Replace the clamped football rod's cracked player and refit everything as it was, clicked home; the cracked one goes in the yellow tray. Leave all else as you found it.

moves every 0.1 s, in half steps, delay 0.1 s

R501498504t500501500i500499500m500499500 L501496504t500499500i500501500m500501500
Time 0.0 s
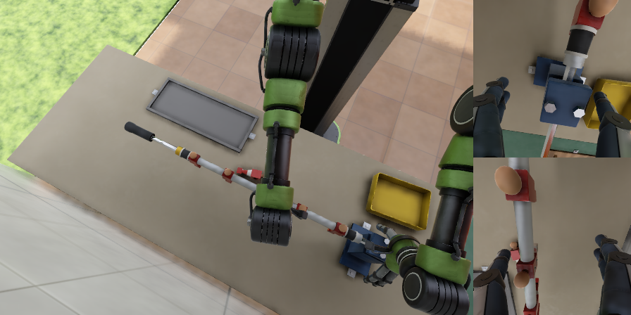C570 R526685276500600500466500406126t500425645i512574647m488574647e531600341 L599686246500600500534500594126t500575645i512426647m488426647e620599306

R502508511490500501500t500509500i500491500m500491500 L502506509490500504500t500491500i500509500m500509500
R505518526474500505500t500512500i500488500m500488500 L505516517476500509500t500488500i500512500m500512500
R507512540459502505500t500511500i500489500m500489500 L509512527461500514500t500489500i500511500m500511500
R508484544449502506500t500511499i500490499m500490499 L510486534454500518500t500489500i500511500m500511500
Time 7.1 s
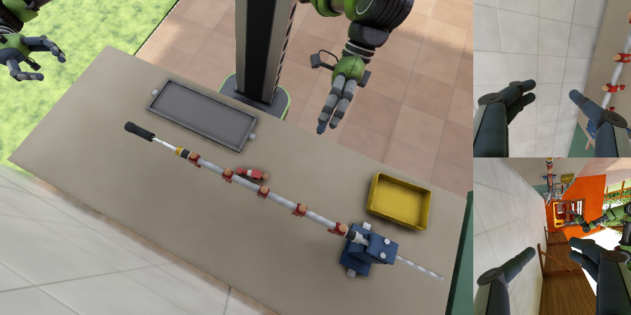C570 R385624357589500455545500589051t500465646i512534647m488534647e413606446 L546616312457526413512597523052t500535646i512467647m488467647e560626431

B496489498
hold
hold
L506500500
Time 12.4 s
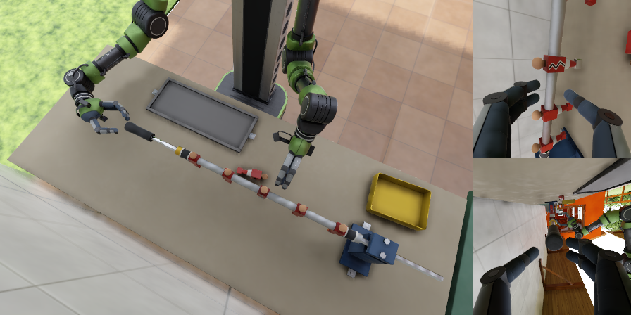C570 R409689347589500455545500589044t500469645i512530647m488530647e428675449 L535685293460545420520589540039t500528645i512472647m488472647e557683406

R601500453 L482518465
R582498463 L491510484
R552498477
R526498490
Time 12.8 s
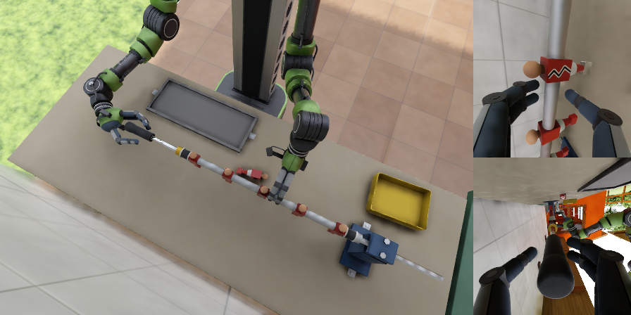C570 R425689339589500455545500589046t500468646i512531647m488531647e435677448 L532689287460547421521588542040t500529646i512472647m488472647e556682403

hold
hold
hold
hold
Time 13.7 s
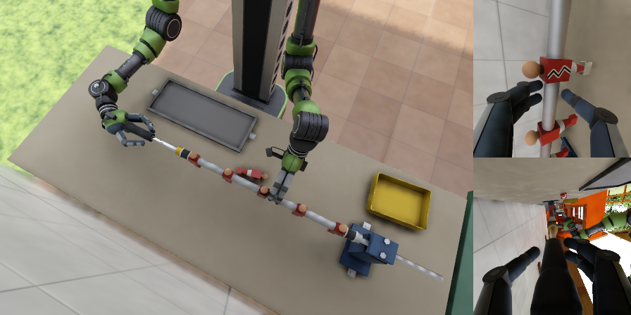C570 R427689338589500455545500589034t500474646i512525647m488525647e435677449 L532689287460547421521588542028t500522645i512477646m488477646e556682403

Rt500505500i500495500m500495500 Li500504501m500504501
Rt500505500i500495500m500495500 Li500505500m500505500
Rt500505500i500495500m500495500 Lt500495498i500504498m500504498
Rt500505500i500495500m500499500 Lt500488495i500509496m500509496
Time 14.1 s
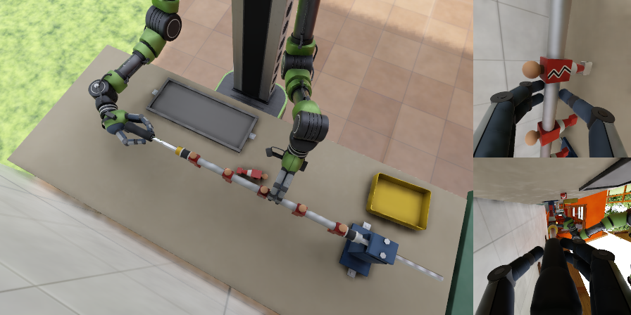C570 R427689338589500455545500589024t500479646i512520647m488520647e435677449 L532689287460547421521589541020t500518645i512481647m488481647e556682403

Rt500504499i500497499m500496499 Lt500487494i500510496m500510496
Rt500511495i500491496m500490496 Lt500485494i500513496m500513496
Rt500519491i500485494m500484494 Lt500484493i500514495m500514495
R501498501t500520490i500483493m500482493 Lt500484493i500515494m500515494
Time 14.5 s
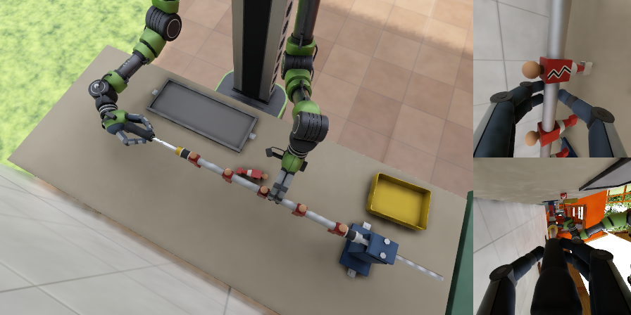C570 R427689338589500455545500589020t500481645i512518646m488519646e435677449 L532689287460547421521588542017t500516643i512481646m488482646e556682403

Rt500520491i500484494 Lt500484493i500516494m500516494
Rt500519492
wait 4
R498498504
hold
hold
R491498508t500528485i500476489m500474489
R481498512t500535479i500470486m500469485
R468498518t500536478i500470485m500468484
R451496526
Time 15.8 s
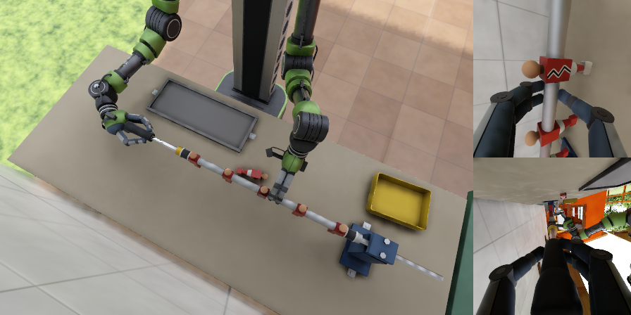C570 R427689338589500455545500589018t500483644i512517646m488519646e434677449 L532689287460547421521588542017t500515643i512482646m488482646e556682403

R435498535t500533480i500472486m500470485
R425498542t500528485i500476489m500474488
R425498542t500525488i500479491m500476490
R433498537t500527487i500477490m500475489
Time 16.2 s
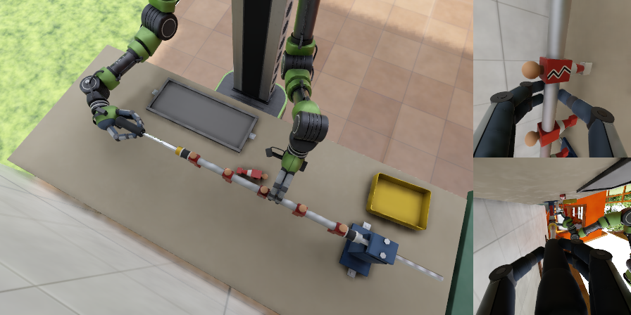C570 R415689344589500455545500589018t500483644i512517646m488519646e429676449 L532689287460547421521588542017t500515643i512482646m488482646e556682403

R456496524t500525488i500479491m500476490
hold
R494498505
hold
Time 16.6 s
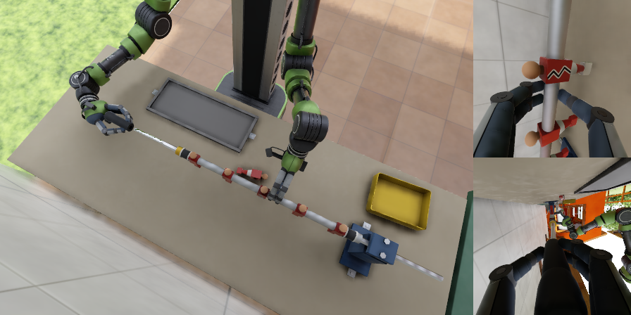C570 R408689347589500455545500589019t500483644i512517646m488519646e426674449 L532689287460547421521588542017t500515643i512482646m488482646e556682403

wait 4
R504498502
hold
Lt500485494
hold
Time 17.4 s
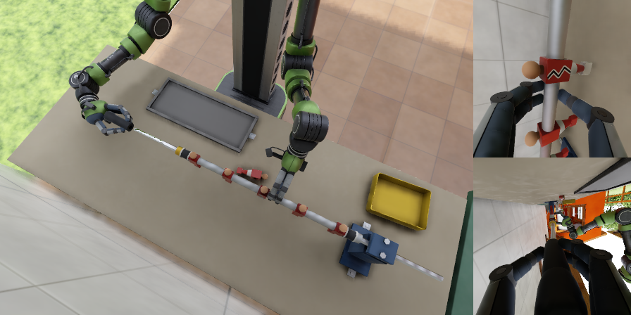C570 R409689347589500455545500589019t500483644i512517646m488519646e427674449 L532689287460547421521588542017t500515643i512482646m488482646e556682403

hold
R510494526495488518500
R522488551491476538500
R534482572488464557500
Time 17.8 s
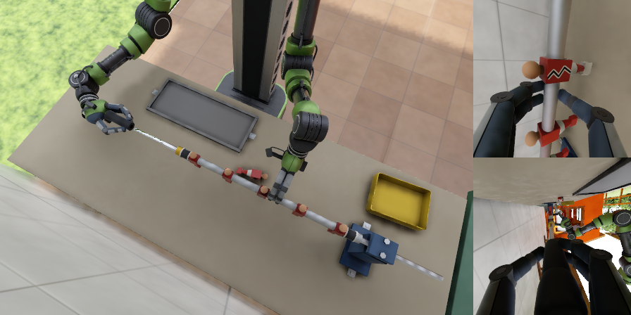C570 R410689350591507460540505591019t500483644i512517646m488519646e427675450 L532689287460547421521588542017t500516643i512482646m488482646e556682403

R543482580487456566500t500527487i500477490m500474489
R556486573486454570500t500530484i500474488m500471487
R572492564486452570500t500533481i500471486m500469485
R594500544486452570500t500535479i500470484m500467483
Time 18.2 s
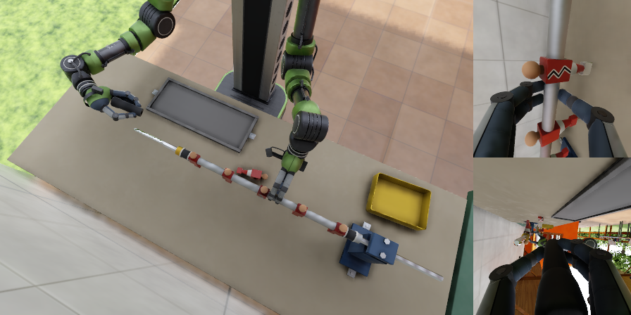C570 R418688363590540480511523597018t500483644i512517646m488519646e431677453 L532689287460547421521588542017t500516643i512482646m488482646e556682403

R615508522486452570500
R635518499486454567500
R648526481486456564500
R656530471486458562500
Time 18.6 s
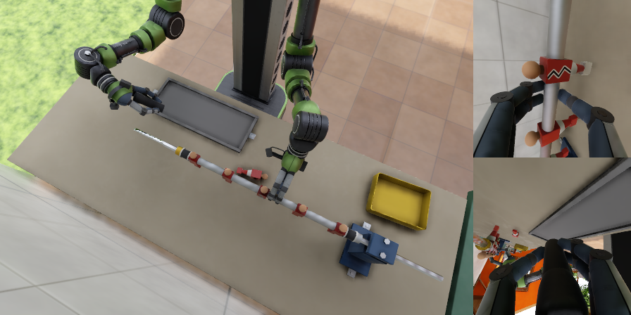C570 R439691364570571498475528593018t500483644i512517646m488519646e440680452 L532689287460547421521588542017t500516643i512482646m488482646e556682403

R657530467486458562500
R659530466487460560500
R659532466487460560500
R660532467486460559500
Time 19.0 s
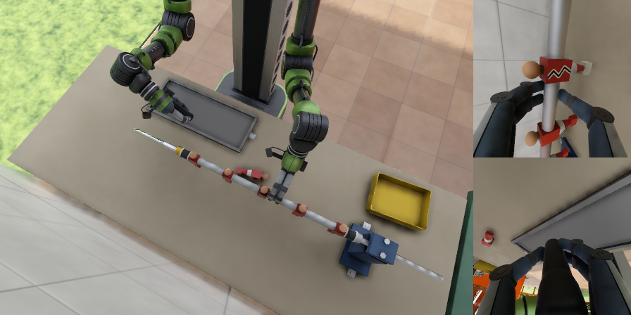C570 R464697359540591505445520581018t500483644i512517646m488519646e451680449 L532689287460547421521588542017t500516643i512482646m488482646e556682403

R660534467486460559500
R653538469485462557500
R640544472486466553500
R601552480490474539500
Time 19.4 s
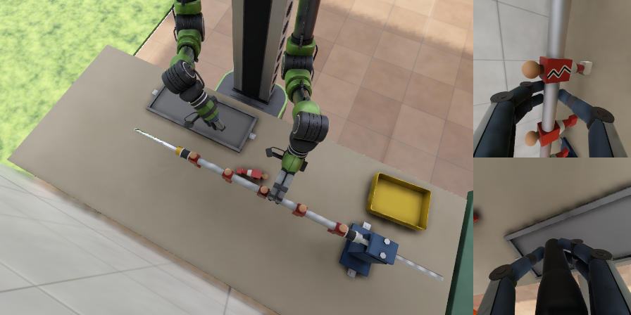C570 R489704353507600503425503566018t500483644i512517646m488519646e463678444 L532689287460547421521588542017t500516643i512482646m488482646e556682403

R563558491493484522500t500534480
R527544497
R510524502497498503500
hold
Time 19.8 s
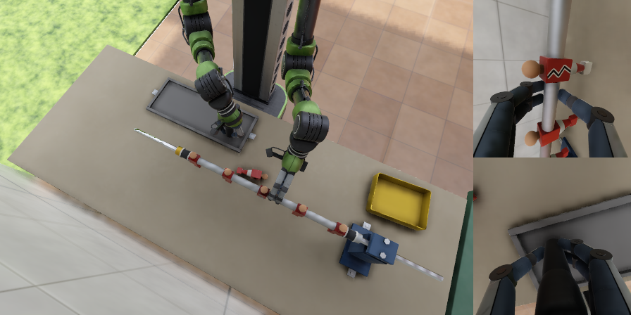C570 R497712351496600501420497560018t500483644i512517646m488519646e467678443 L532689287460547421521588542017t500516643i512482646m488482646e556682403

R500500503
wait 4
R497498503
hold
hold
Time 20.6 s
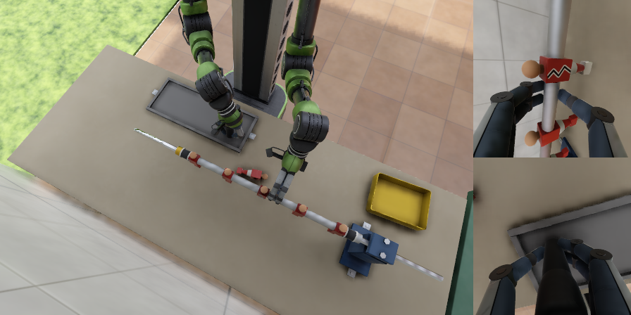C570 R496712351496600501420497560018t500483644i512517646m488519646e467678444 L532689287460547421521588542017t500516643i512482646m488482646e556682403

hold
R500500503
R500504503
R500508503
R500512503 Lt500486495i500517493m500517493
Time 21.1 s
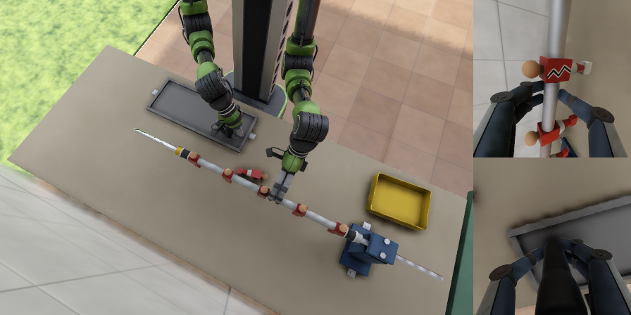C570 R496713351496600501420497560018t500483644i512517646m488519646e467678444 L532689287460547421521588542017t500516643i512482646m488482646e556682403

R500512503
R500512503
R500498503 L500498503
hold
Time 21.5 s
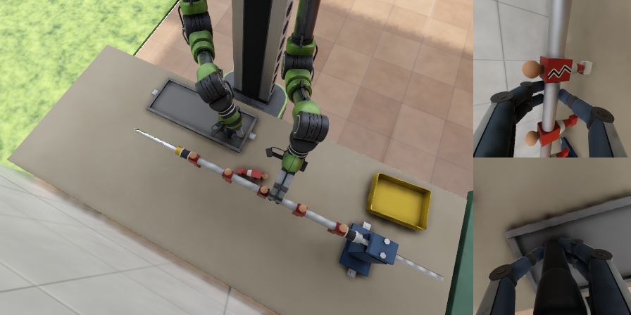C570 R496714351496600501420497560018t500483644i512517646m488519646e467678444 L532689287460547421521588542017t500516644i512482646m488482646e556682402

hold
hold
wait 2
Rt500532482i500472485m500468483 L498498504
R499500501t500516493i500486494m500484494 L491498508i500515494m500515494
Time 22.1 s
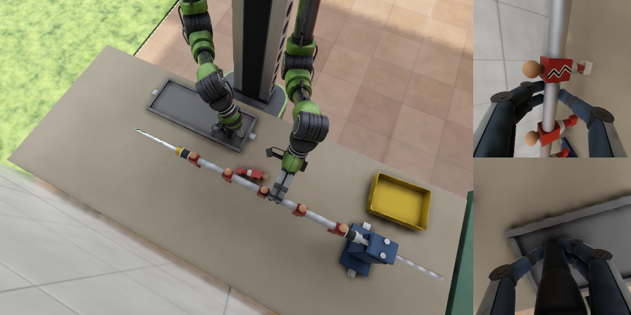C570 R497714352496600501420497560018t500483644i512517646m488519646e467678444 L532689287460547421521588542017t500516644i512482646m488482646e556682402

Rt500499500i500500501m500500501 L484498512
Rt500499500i500501500m500501500 L478498515
Rt500498500i500503500m500503500 L471498519
R498502504t500498500i500503500m500504500 L454498526
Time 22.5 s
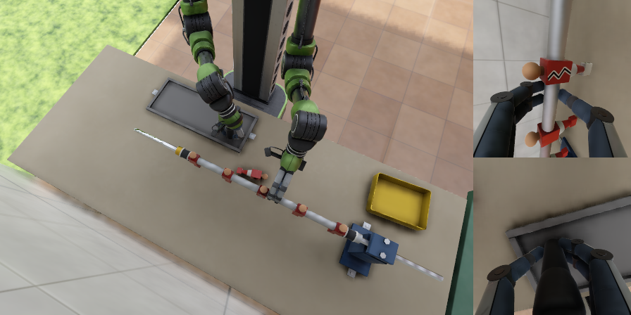C570 R497714351496600501420497560023t500480644i512519646m488521647e467678444 L531689287461547420521589542017t500516644i512482646m488482646e555682403

R497496506t500491500i500510500m500509500 L438498535
R496468504t500485501i500514500m500512500 L427498539t500484493i500513496m500513496
R499432501t500488501 L426498541
R500394500i500507500 L427498539
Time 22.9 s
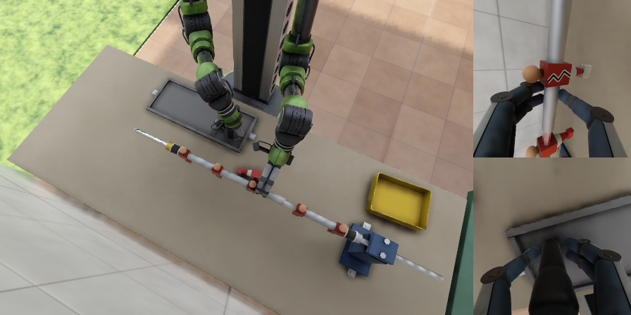C570 R496710352497600500420497560047t500467645i512531646m488532647e467678443 L520689293461547421521588542017t500516644i512482646m488482646e553683407

R497370503501500499500 L427498539
R470374509503506489500 L425498539t500486494
R436394516507516475500 L423498541i500513495m500513495
R393434525510526461500 L427498539
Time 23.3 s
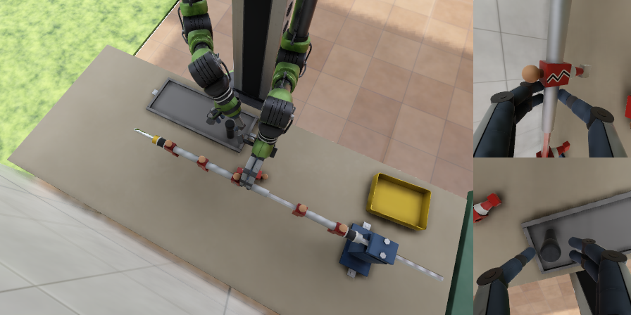C570 R493691352502600502422500563052t500465645i512534646m488534647e466675438 L508689299460547421521588542017t500515644i512482646m488482646e550684410

R363466531512534448500 L436498534t500487495
R346488536512538443500 L458498525
R343496538513540440500
R343498538513540440500
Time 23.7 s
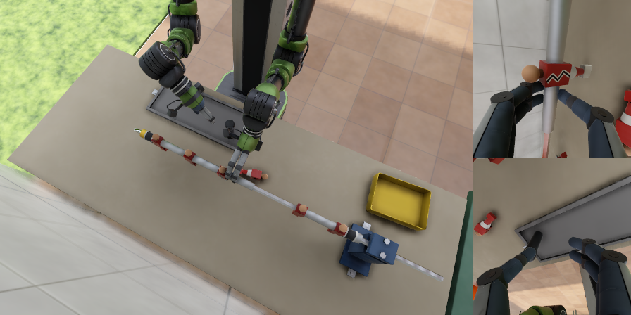C570 R470686357533594505440517578052t500465645i512534646m488534647e453678443 L500689303460547421521588542017t500516644i512482646m488482646e549684412

R343500538514540438500 L500498503
R343502538514540438500 L504498499
R343502538514540438500 L510498496
R346502536514542438500
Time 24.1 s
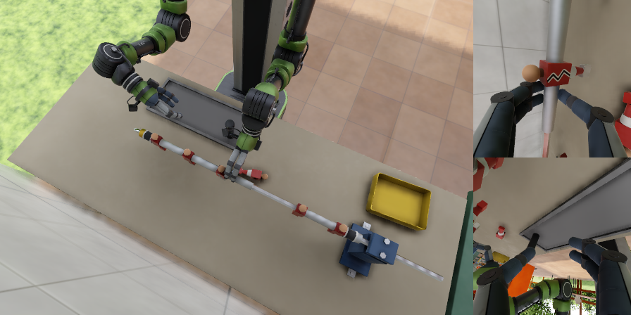C570 R444686363565576500468527591052t500465645i512534646m488534647e441679450 L500689303460547421521588542017t500516644i512482646m488482646e549684412

R350502529514542438500
R368506510513544437500
R389510488513544434500
R415512461514544433500
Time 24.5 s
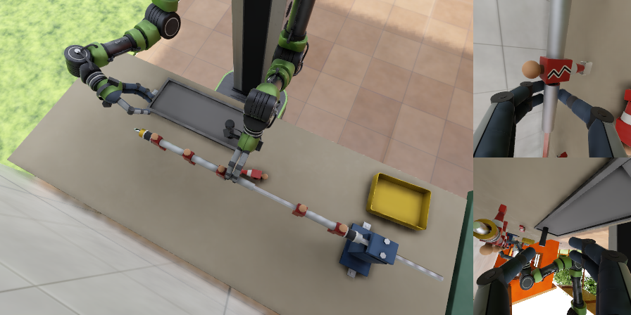C570 R422686365587548486501526597052t500465645i512534646m488534647e432678452 L501689303460547421521588542017t500516644i512482646m488482646e549684412

R436514442514544433500
R455518427514546433500
R470518419514544436500
R501516421514536447500
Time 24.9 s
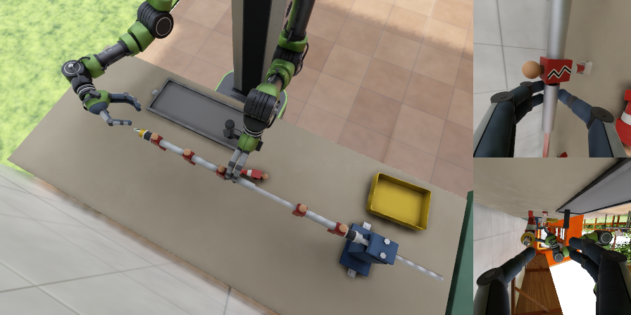C570 R413688353593514466533511594052t500465645i512534646m488534647e428675450 L501689303460547421521588542017t500516644i512482646m488482646e549684412

R526510430509526462500
R533506453505516479500
hold
R510498493
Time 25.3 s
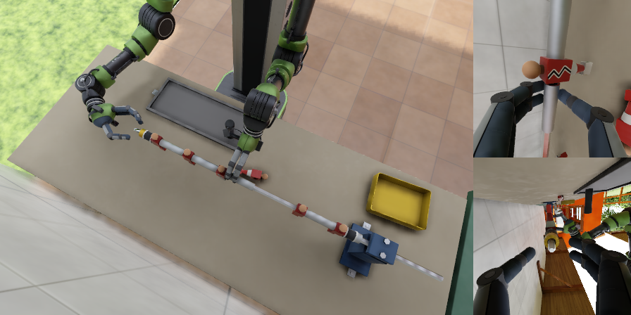C570 R416690344590500456544500590052t500465645i512534646m488534647e430676449 L501689303460547421521588542017t500516644i512482646m488482646e549684412

L501498501
hold
hold
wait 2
R504498502
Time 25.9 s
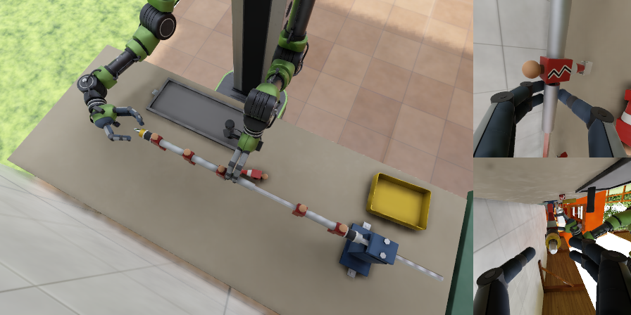C570 R416690344589500455545500589052t500465645i512534646m488534647e430676449 L501689303460547421521588542017t500516644i512482646m488482646e549684412

R506498500
hold
hold
hold
hold
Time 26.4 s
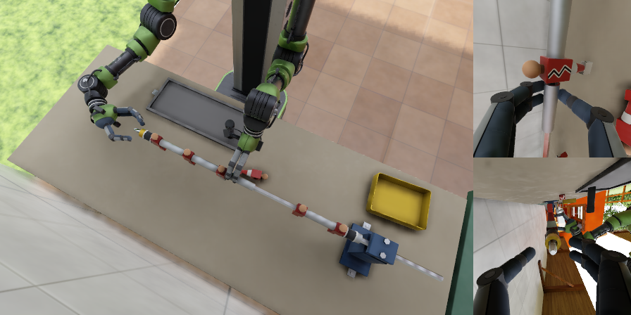C570 R417689343589500455545500589052t500465645i512534646m488534647e431676449 L501689303460547421521588542017t500516644i512482646m488482646e549684412

R514500495t500505500i500495500m500495500
R528500486
R538500482t500505500m500495500
R535498482t500505500i500495500m500495500
R526498490t500505500i500495500m500495500
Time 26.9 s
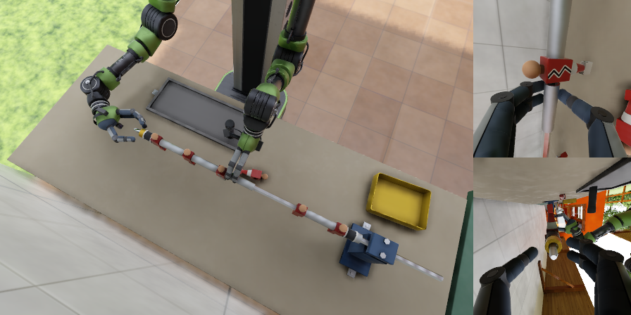C570 R421690341589500455545500589042t500470645i512529646m488529647e433676449 L501689303460547421521588542017t500516644i512482646m488482646e549684412

R513498493t500505500i500495500m500495500
Rt500505500i500495500m500495500
Rt500505500i500496500m500495500
Rt500505500i500495500m500495500
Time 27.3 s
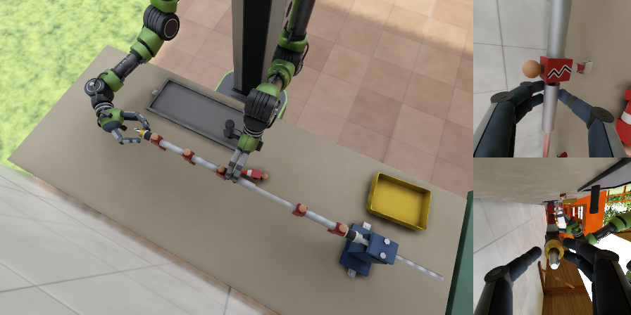C570 R423690340589500455545500589030t500476645i512523646m488523647e433677448 L501689303460547421521588542017t500516644i512482646m488482646e549684412

Rt500505500i500496500m500495500
Rt500505500i500495500m500495500
Rt500501500i500499500m500499500
Rt500506498i500496499m500495498
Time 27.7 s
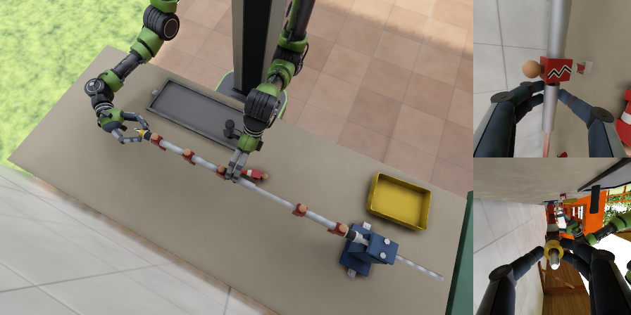C570 R423690340589500455545500589023t500480646i512520647m488520647e433677448 L501689303460547421521588542017t500516644i512482646m488482646e549684412

Rt500512495i500491497m500491496
Rt500515494i500489496m500488496
Ri500489496
R487498509i500488496m500487496
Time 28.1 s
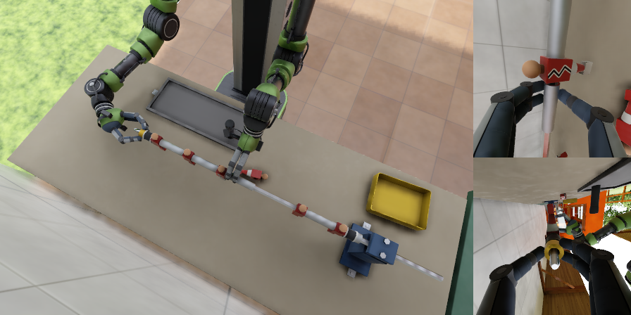C570 R423690340589500455545500589020t500482645i512519646m488519646e433677448 L501689303460547421521588542017t500516644i512482646m488482646e549684412

R464498522
R438498535
R420498543
R430496554498494510500
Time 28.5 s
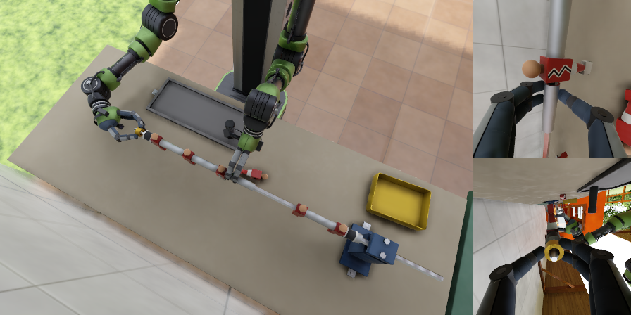C570 R417690343589500455545500589020t500482645i512518646m488519646e430676449 L501689303460547421521588542017t500516644i512482646m488482646e549684412

R456490567493482528500
R489484580490470545500
R519480586488462557500
R539482584486458564500
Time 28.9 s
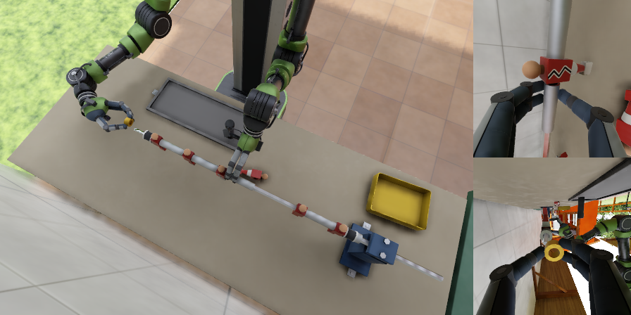C570 R410689354592513464535510593019t500482645i512518646m488519646e427675451 L501689303460547421521588542017t500516644i512482646m488482646e549684412

R553484573486456567500
R568494560484454569500
R583502543484454569500
R599514526484454569500
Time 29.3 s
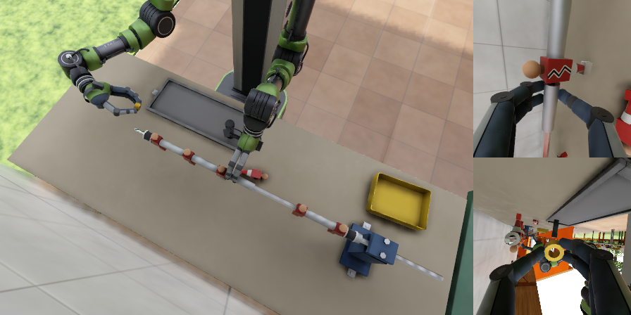C570 R418688366587546484504526597019t500482645i512518646m488519646e432678453 L501689303460547421521588542017t500516644i512482646m488482646e549684412

R616524505484454566500
R626534493484454566500
R632538485484454566500
R635540485486454567500
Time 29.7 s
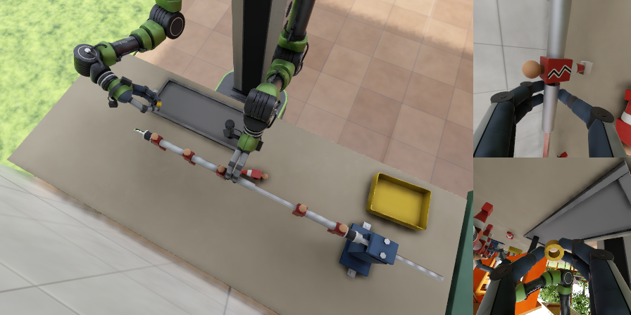C570 R436693368565576499468529590019t500482645i512518646m488519646e442680453 L501689303460547421521588542017t500516644i512482646m488482646e549684412

R635538485486456567500
R637540486484456566500
R637540486483456567500
R625548489485458560500
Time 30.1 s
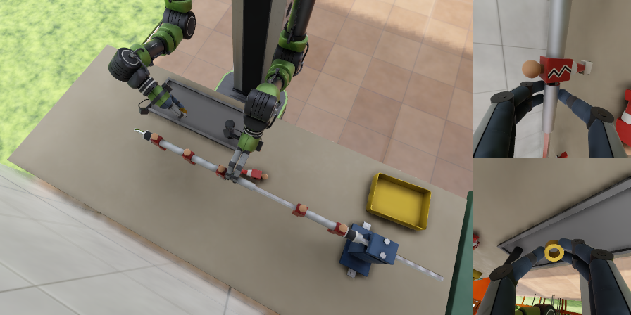C570 R458701365531595505437517576019t500482645i512518646m488519647e453682454 L501689303460547421521588542017t500516644i512482646m488482646e549684412

R605558490486466550500
R575564493490476536500 Lt500488496i500513495m500513495
R544566498493486522500
R520554501
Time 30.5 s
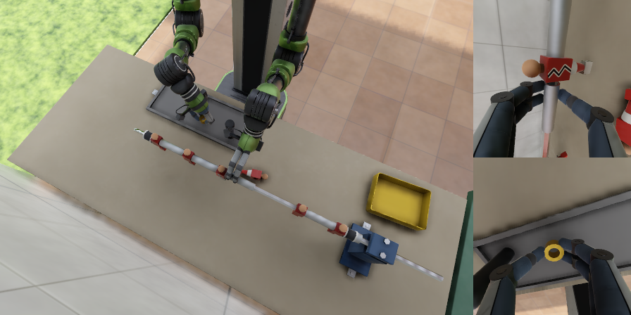C570 R474710363502600501421501562019t500482645i512518646m488519647e459683456 L501689303460547421521588542017t500516644i512482646m488482646e549684412

hold
hold
hold
Li500512496m500512496
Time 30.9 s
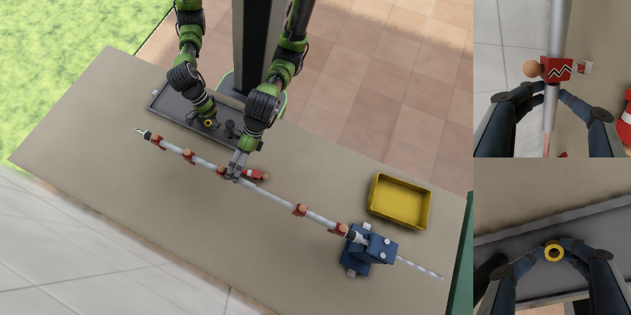C570 R475716363500600500420500560019t500482645i512518646m488519646e460683457 L501689303460547421521588542017t500516644i512482646m488482646e549684412

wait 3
R499500501
hold
hold
R499500501t500507498i500495498m500494498
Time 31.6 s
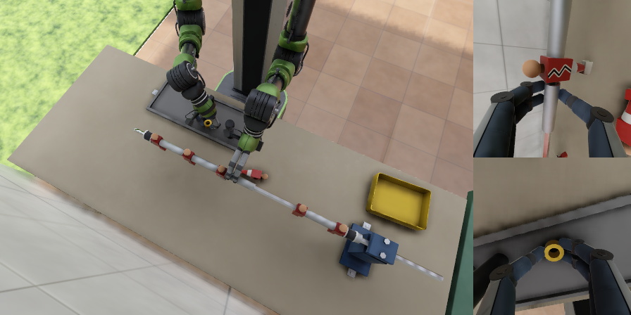C570 R475716363500600500420500560019t500482645i512518646m488519646e460683457 L501689303460547421521588542017t500516644i512482646m488482646e549684412

R499502501t500501500i500500501m500500501
Rt500499500i500502500m500502500
Rt500498500i500503500m500503500
Rt500497500i500504500m500504500
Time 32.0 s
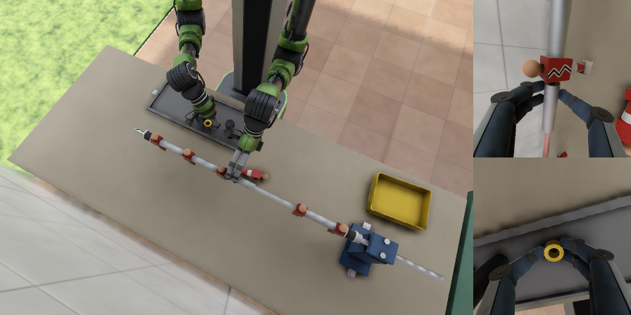C570 R475716363500600500420500560024t500480645i512520646m488521647e460683457 L501689303460547421521588542017t500516644i512482646m488482646e549684412

R497494503t500491500i500508500m500508500 Lt500489496i500511496m500511496
R490466504502502496500t500485500i500513500m500515500
R476434503502508487500i500510500
R439420507507520469500t500493500m500506500
